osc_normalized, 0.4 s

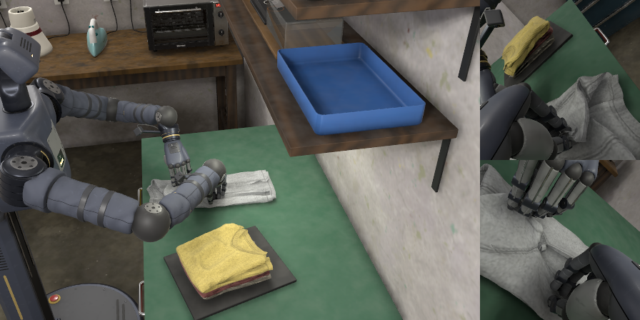R 553 -12 818, 1 4 -100, 13 99 4, 6, tips 16 38 123, 21 58 125, 4 58 125, -12 53 122, -27 56 110. L 448 69 848, 1 -10 -99, -10 99 -10, 0, tips 14 -37 125, 20 -51 126, 4 -49 126, -12 -47 122, -28 -49 109. Base. Camera 387 -1309 1856, 17 81 -56, 98 -22 -2

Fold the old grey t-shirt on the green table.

[0.000, 0.000, 0.000, 0.000, 0.000, 0.000, 0.82, 0.000, 0.000, 0.000, 0.000, 0.000, 0.000, 0.000, 0.000, 0.000, 0.000, 0.000, 0.000, 0.000, 0.000, 0.000, -0.016, 0.071, -0.052, -0.044, 0.002, 0.000, 0.99, 0.000, 0.000, 0.000, 0.000, 0.000, 0.000, 0.000, 0.000, 0.000, 0.000, 0.000, 0.000, 0.000, 0.000, 0.000, 0.000, 0.000, 0.000]
